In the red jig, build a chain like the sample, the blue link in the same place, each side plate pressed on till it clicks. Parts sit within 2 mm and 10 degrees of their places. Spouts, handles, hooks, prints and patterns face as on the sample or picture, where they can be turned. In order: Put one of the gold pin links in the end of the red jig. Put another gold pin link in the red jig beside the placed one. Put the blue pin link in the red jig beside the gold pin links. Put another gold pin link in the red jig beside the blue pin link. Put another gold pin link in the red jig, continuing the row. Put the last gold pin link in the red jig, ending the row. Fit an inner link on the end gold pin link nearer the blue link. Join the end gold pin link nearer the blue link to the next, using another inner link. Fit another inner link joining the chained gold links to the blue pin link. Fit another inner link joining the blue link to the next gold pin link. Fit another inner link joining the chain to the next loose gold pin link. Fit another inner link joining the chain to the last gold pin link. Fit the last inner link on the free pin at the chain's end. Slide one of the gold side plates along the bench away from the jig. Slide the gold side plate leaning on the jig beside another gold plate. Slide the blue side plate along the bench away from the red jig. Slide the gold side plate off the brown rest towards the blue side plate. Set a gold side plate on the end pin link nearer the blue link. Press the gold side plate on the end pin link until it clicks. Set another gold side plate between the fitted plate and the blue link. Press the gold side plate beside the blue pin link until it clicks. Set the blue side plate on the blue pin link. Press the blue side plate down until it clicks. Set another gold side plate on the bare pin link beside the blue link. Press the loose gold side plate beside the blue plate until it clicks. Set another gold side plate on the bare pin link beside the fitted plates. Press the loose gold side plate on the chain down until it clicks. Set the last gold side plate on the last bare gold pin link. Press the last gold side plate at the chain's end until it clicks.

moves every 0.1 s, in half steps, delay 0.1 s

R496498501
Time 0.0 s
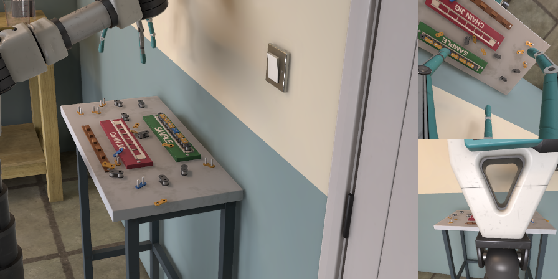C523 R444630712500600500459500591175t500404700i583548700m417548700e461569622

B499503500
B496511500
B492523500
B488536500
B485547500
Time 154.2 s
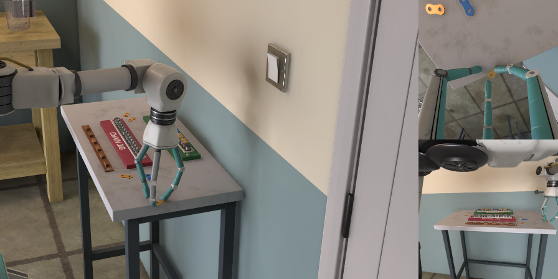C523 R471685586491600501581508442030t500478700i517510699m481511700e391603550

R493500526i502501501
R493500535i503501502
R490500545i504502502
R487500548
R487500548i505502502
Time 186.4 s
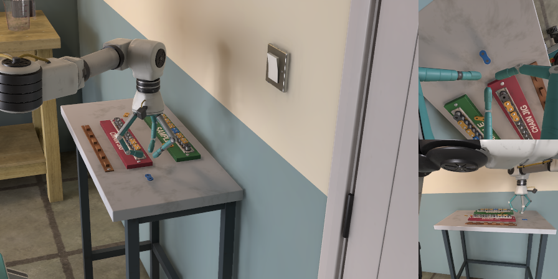C523 R464683623500600500420500560029t500479667i518511668m482510667e400605557

R505542470498498501500
R502530488
hold
hold
R496500501
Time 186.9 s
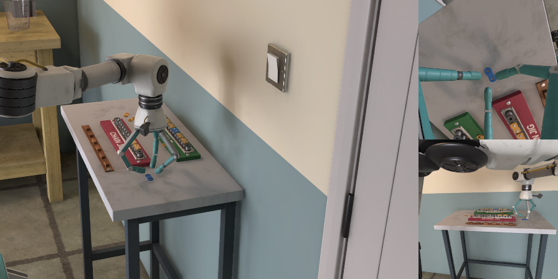C523 R465689619500600499419500559029t500479667i518511668m482510667e399606556

hold
hold
R498504501502500499500e497496497
R498512501e497496497
R498518501
R498520501
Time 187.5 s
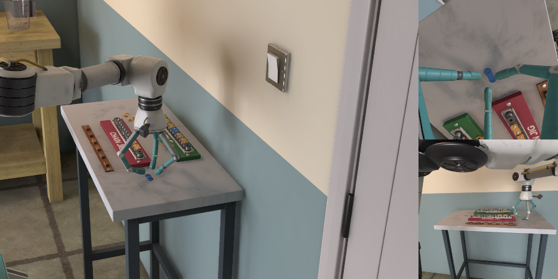C523 R465691619500600500419500559029t500479667i518511668m482510667e399606556

R498516501
R498510501
hold
hold
Rt500502500i498498500m502499500
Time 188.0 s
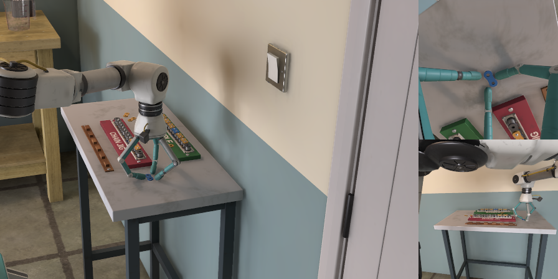C523 R465694619500600500419500559029t500479667i518511668m482510667e399606557

Rt500504500i496497500m504498500
Ri496497500m504498500
Rt500504501i495498500m504498500
Rt500504501i495498500m504498500
Rt500504501i495498500m504498500
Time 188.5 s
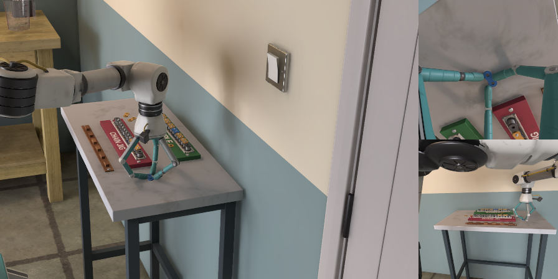C523 R465694619500600500419500559017t500485667i513507668m486508668e399606557

Rt500505501i500500499m500501500
Rt500502499i497498498m503499498
R496498501t500501498
R496488501
R497472503
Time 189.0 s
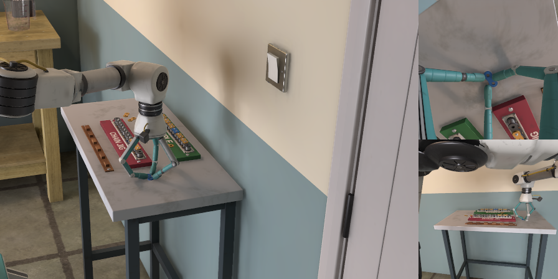C523 R465694619500600500419500559016t500486667i513507667m486507667e399606557

R496450510
R489434522
R479426549
R469430577500502500500
R460444604
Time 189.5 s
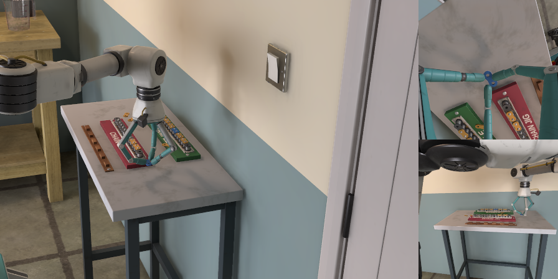C523 R463681625500600500419500559016t500486667i513507668m486507667e400604558

R454462622500504500500e544496545
R451478630e550496555
R450490632
R448502629500502500500
R452508623
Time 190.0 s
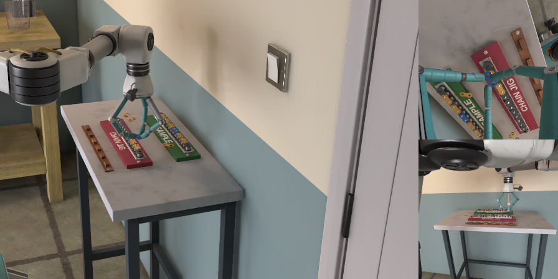C523 R453677651501600500421501561016t500486667i513507668m486507667e411604570

R458518605503502501500
R467524584503502501500
R477530555
R486530529
R494520511
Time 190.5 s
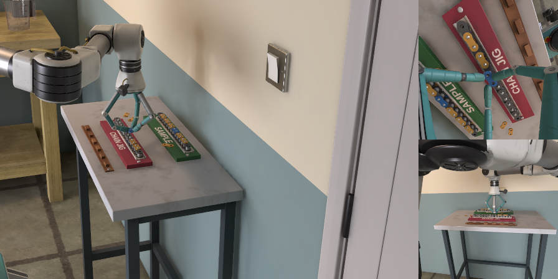C523 R447682668500600500421500562016t500486667i513507668m486507667e418608581

hold
hold
hold
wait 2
R496502500499506498500e499496498
R496506500499512498500
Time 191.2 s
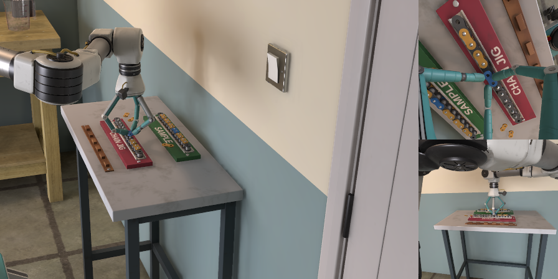C523 R447684668500600501422500562016t500486667i513507668m486507667e418608581

R496508500
R496508501t500500501i496499498m504500499
R496508501
R496506501
Rt500501499m503499499
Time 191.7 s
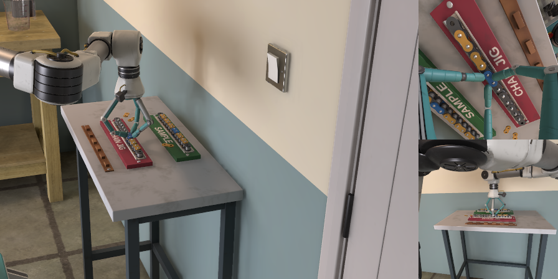C523 R447686668501600500425500566016t500486667i513507667m486507668e418609581

hold
hold
R497502499i498499500m502500500
Rt500500501i500500501m500501500
Rt500499500i501501500m499501500
Rt500498500i502501500m498501500
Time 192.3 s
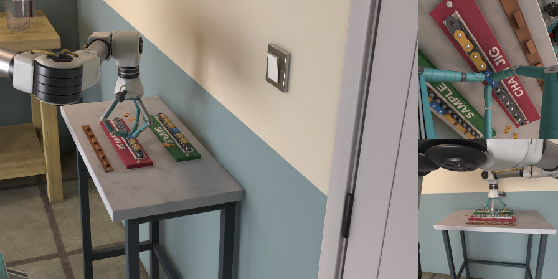C523 R447686668501600501425500566017t500486667i513507667m486507668e417609581

Rt500497500i503501500m498502500
Rt500496500i503502500m497502500
Rt500495500i504502500m497502500
hold
Rm499501500
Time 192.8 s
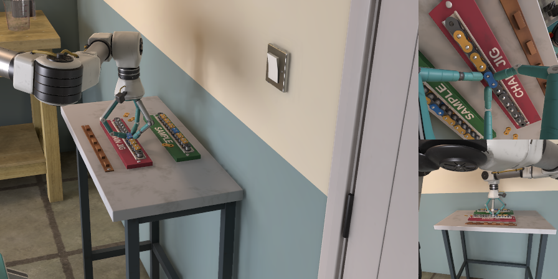C523 R447686668501600500425500566027t500480667i517510667m482510668e417609581

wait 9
R496496501
R496492501
R496488501
R498486501
R498488501
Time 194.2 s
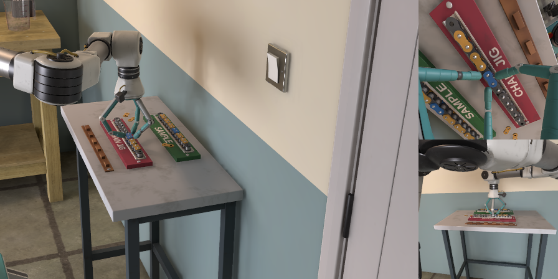C523 R447685668501600500425500566029t500479667i518510667m482510668e417608581

hold
R499494503
hold
hold
hold
R514496507498496501500
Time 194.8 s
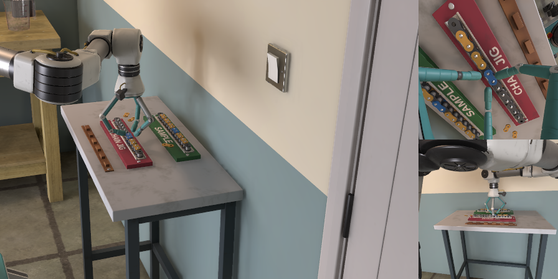C523 R447684668501600500425500566029t500479667i518510667m482510668e418608581

R527496513498492501500
R528498515498492501500
R516500509
R503504503
R498506501
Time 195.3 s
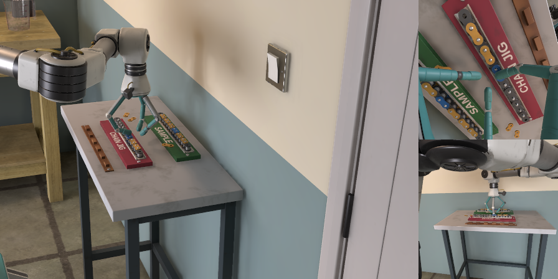C523 R451685670500600499422500563029t500479667i518510667m482510668e419608584

R496512501
R496516501
R496520501
R498524501i500501503
R498526501i501502505
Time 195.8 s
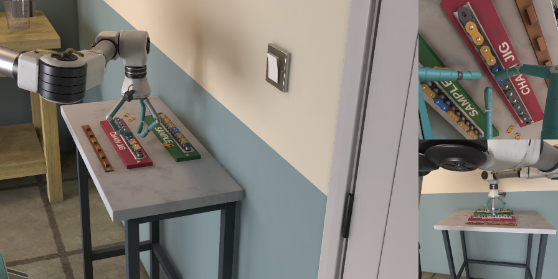C523 R451687670500600500422500563028t500479667i517509663m482510668e419609584

R500528500i501502507
R500528500i502503509
Ri502503511
Ri502504513
Ri503504514
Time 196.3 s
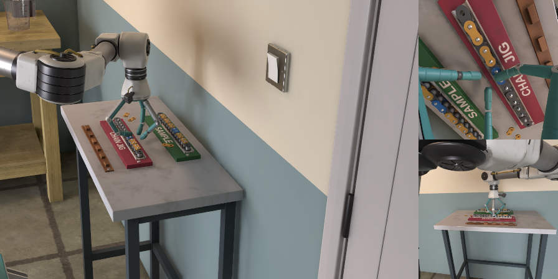C523 R451688670500600500422500563028t500479667i517509661m482510668e419610585

R500524500499500498500i503505515
Ri504505516
R500516500i504506516
R500502500i504506515
R509486496
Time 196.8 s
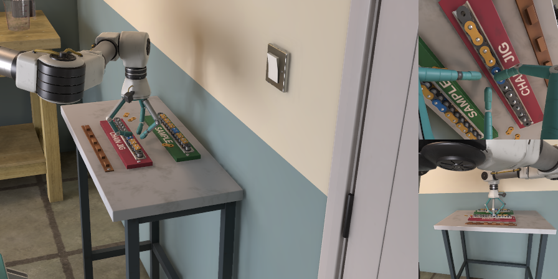C523 R451687670500600499422500562027t500479667i516509664m482510668e419610585

R528468489501502497500
R554464478500502496500i505505509e496482489
R584472466i504501503e497484493
R595486462502502495500i499497495e499490498
R590504466i497496492e501500502
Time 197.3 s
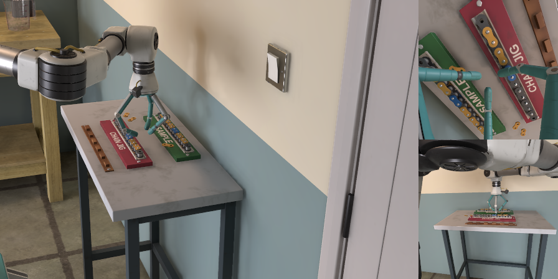C523 R461681666501600500422501563032t500479667i521515677m482510668e419607584

R568518475500502496500i497497493e501506504
R539528484i499498496
R517524493
Ri500500499
R500504500
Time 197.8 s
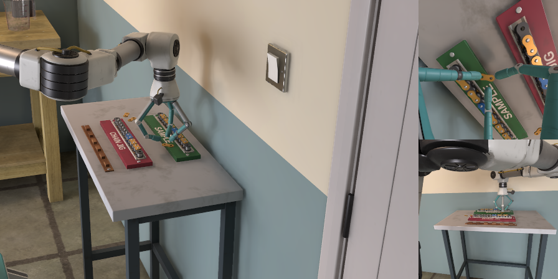C523 R473686661502600500423502564029t500479667i518510668m482510668e420608585

hold
hold
hold
R496506501
R498512501503500501500
R498520501
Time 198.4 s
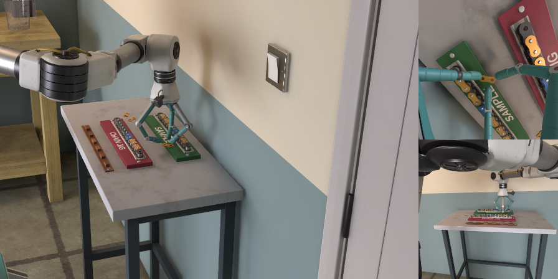C523 R473687661503600500423502564029t500479667i518510668m482510668e420609585

R498520501
R496516501
R496510501
hold
hold
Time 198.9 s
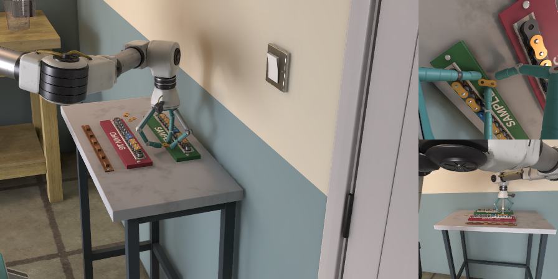C523 R473691662502600501423501564029t500479667i518510668m482510668e419610585

Rt500500501
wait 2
Rt500504501i496497500m505498500
hold
Rt500505500i496497500m505498500
Rt500505500i495498500m504497500
Rt500505500i495498500m504497500
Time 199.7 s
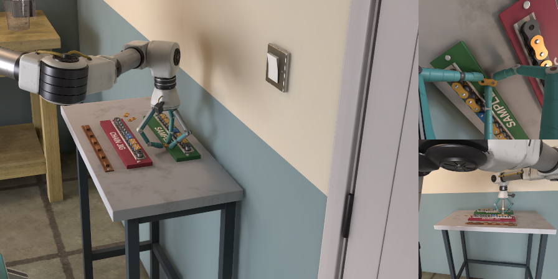C523 R473690661502600501423501564019t500484667i514508668m487508668e419610585

Rt500500501i499500500m500499500
Rt500501499i497499498m503498498
Ri498500498
R496494501500502500500m503497498
R496484501
R496470501500508500500
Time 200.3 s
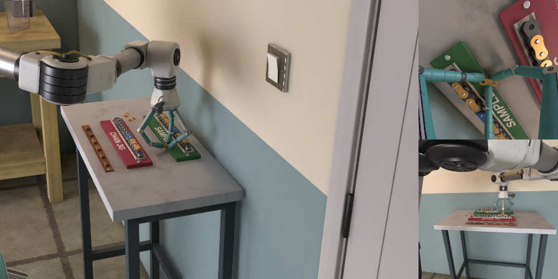C523 R473690661502600501423501564016t500486667i512506667m487508668e419610585

R493458505500516500500
R484448509500526500500
R471444514500534500500
R454448521500542500500
R440456526498546501500
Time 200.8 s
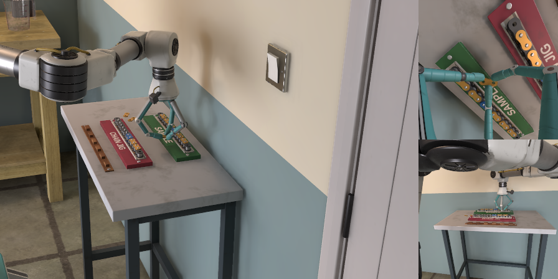C523 R470682663502600501434501575016t500486667i512506667m487508668e419607584

R429468533498548501500e499488498
R424480537498546501500e500492500
R422490538500546500500e501496502
R420498537500548500500t500502499i499501500e501504504
R424504535500548500500e503506507
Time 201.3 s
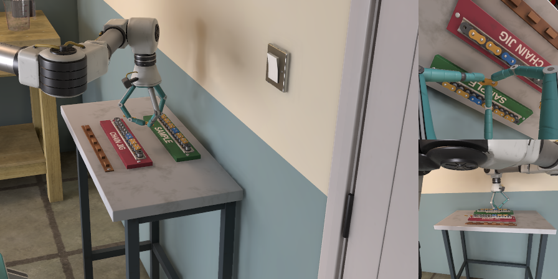C523 R458677669503600500460501592016t500486667i512506667m487508668e420605584

R425510534500546500500m503497498e504510511
R435516531501542502500i498501499m503497498e504512511
R447524523501536502500e503514507
R464528517501528502500m503498499
R480528508500518500500
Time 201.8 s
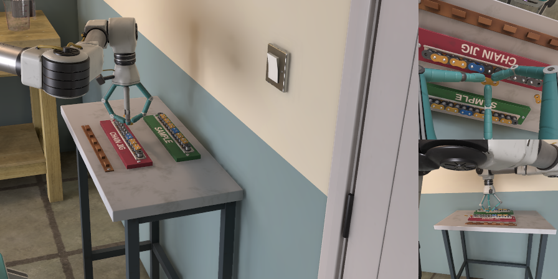C523 R443680676502600499493501600015t500487667i512506667m487507667e421608587

R491520504500510500500
R496510501
hold
Rm504499498
hold
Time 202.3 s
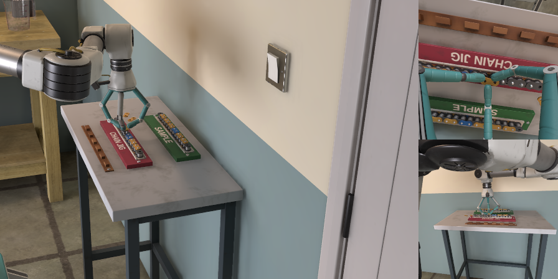C523 R441684676502600499499501600015t500487667i512506667m487507668e421609587

Ri498500500
hold
R500500500500504500500
R502500499i497500499
R502504499500504500500
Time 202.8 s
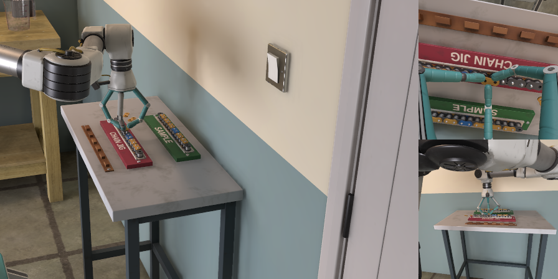C523 R441684676502600499500501600015t500487667i512507668m488507668e421609587

R500504500
R497506499
R498506501
R496506501
R496506501
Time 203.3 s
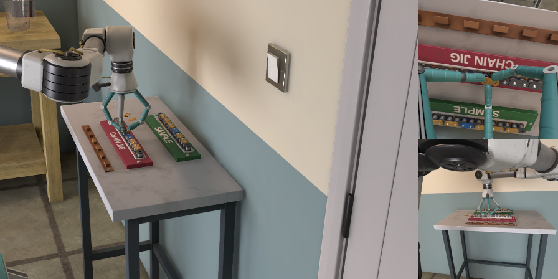C523 R442685676502600499501501600015t500487667i512507668m488507668e421610587

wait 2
Rm503499499
R498500501i499500500m501500500
Rt500499500i501500500m499500500
Rt500498500i501501500m499501500
Rt500497500i502501500m498501500
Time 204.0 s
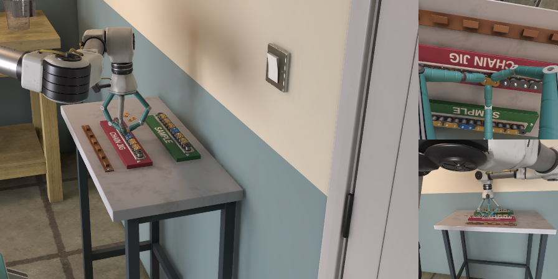C523 R442686676502600499501501600015t500486666i512506667m487507667e421610587

R496496501t500497500i503502500m497502500
R494490500500504500500t500495500i506503500m495502500
R489486500500506500500t500496501i505503500
R477486496501518502500t500497501m498501500
R467492492501524504500
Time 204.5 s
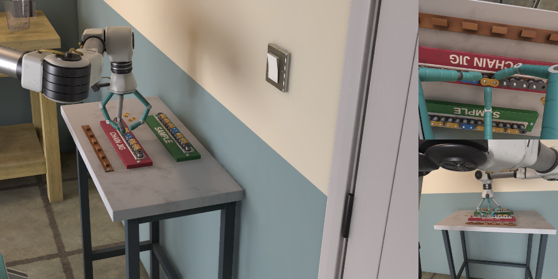C523 R441685676502600499504501600027t500480667i518509667m482510667e421610587

R469500493501522504500
R480508497
R491512499
R496518501500502500500
R496520500
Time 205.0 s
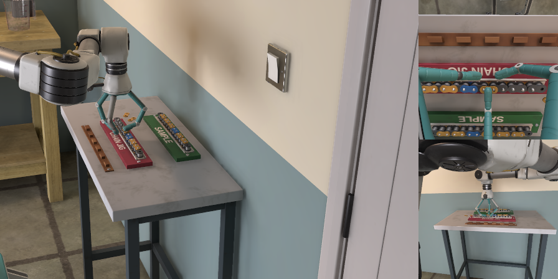C523 R437686675500600500515500599027t500480667i518510667m483509665e420611585

R496524500
R496526500m498502505
R495528498m497502507
R493526499m496503509
Rm495504511
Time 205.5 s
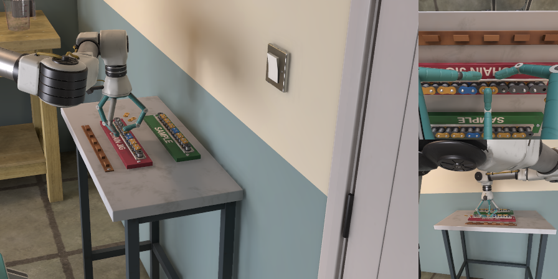C523 R437688675502600501515499599026t500480667i518510667m485508660e419612585

Rm494505513
Rm494506514
Rm493506515
Rm492507516
Rm492508516
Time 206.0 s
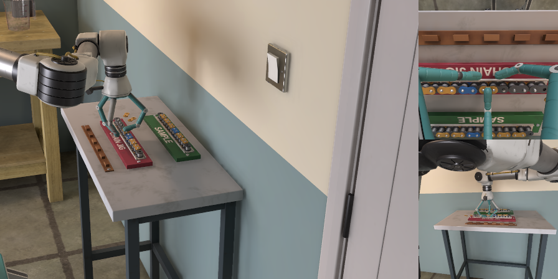C523 R438687675503600501515499599026t500480667i518510667m485508662e419612585

R492516497
R492502497
R492486507498502505500
R491468525498508505500m491508512e513480521
R493462557497516503500
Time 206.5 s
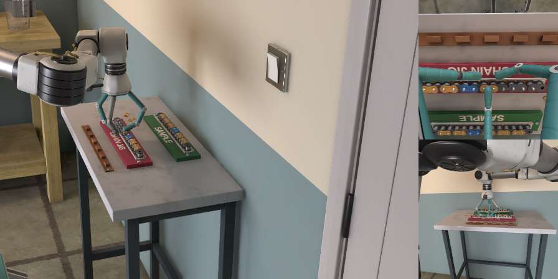C523 R437685675501600501516499599027t500480667i518510667m483509670e419611585

R493462591499522503500m494507505
R493472621498526501500m499505500
R491482633500530500500m504496493
R491490637500532500500m506494492
R491496639502532499500
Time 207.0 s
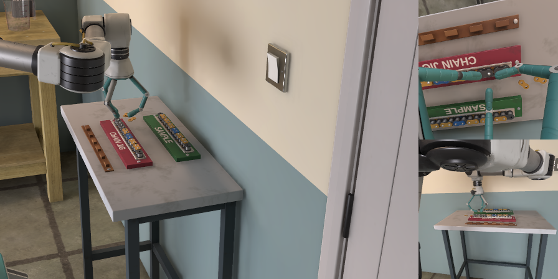C523 R436680699500600499535501594030t500480667i518510667m480512670e428609608

R492504635500532500500m502498497e516504625
R494514630500530500500
R494524613501528497500
R495538588501524497500
R493542559501518497500
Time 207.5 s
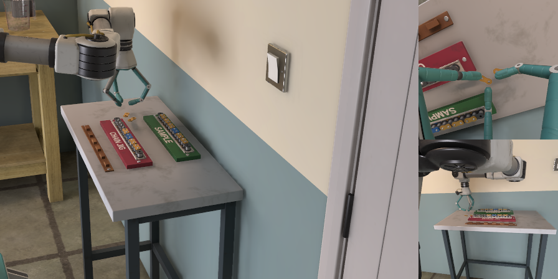C523 R435683724500600499554501584028t500480667i518510667m482510667e429611633

R496540532502512499500
R497528514
R497516503
hold
hold
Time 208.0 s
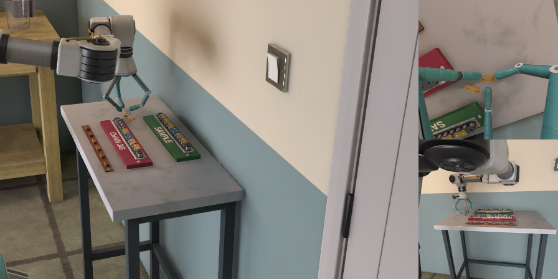C523 R435689728500600500559500581028t500480667i518510667m482510667e428615637

hold
R498506501
R497514499
R497520499
R497522499
R498516501
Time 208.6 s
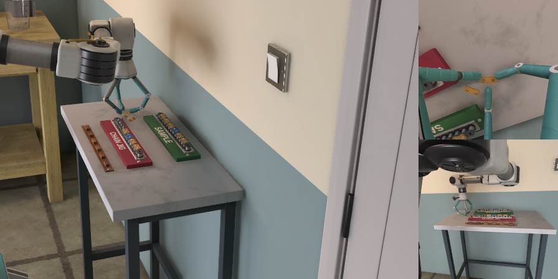C523 R435692728500600500559500581028t500480667i518510667m482510667e428616636

R496512501
hold
hold
Rt500499501
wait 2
Rt500504501i496498500m504498500
hold
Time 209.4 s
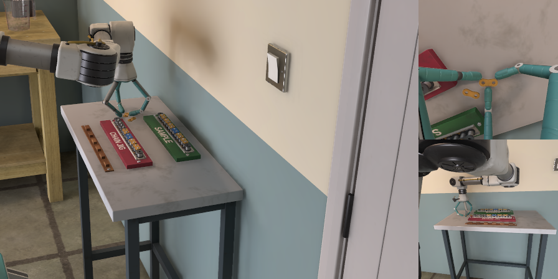C523 R435694728500600500559500581027t500481667i518509667m483510667e428617636

Rt500504500i496498500m504498500
Rt500505500i496498500m504498500
Ri496498500m504498500
Rt500504501i499500500m500500501
Rt500501500i498499499m502499499
Rt500501499i497499498m503498498
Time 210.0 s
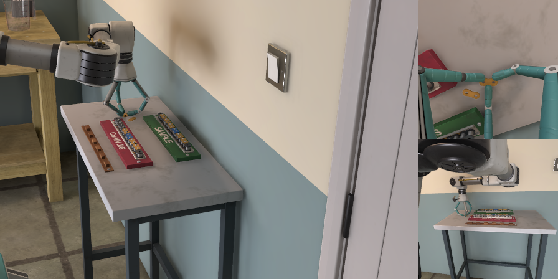C523 R434694728500600500559500581016t500488667i513507668m487508668e428617636

R498494501t500500499m503497498
R498480501500498500500
R499460496500494500500i497500499m502498499
R499436487500486500500e506464483
R500426461500478500500e508456460
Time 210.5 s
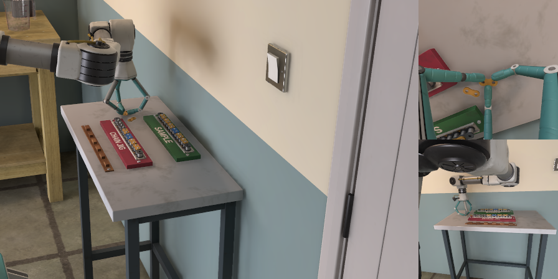C523 R435691728500600500558500582016t500487667i513506667m487507667e428616636

R502422430500472500500
R504436397500468500500
R506456375500464500500
R506480364498464501500
R506496364498464501500
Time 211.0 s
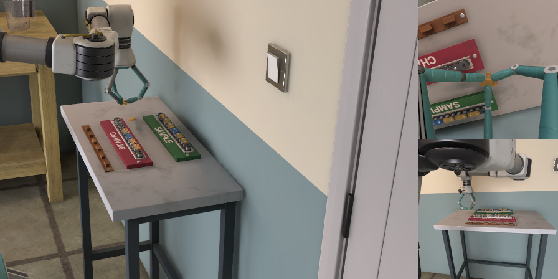C523 R436678713500600501541499591016t500487667i513506667m486507667e429608621

R506510375498466501500
R503522395498470501500e473504401
R502530424498478501500e477504427
R500532457498486501500
R499526481498492501500
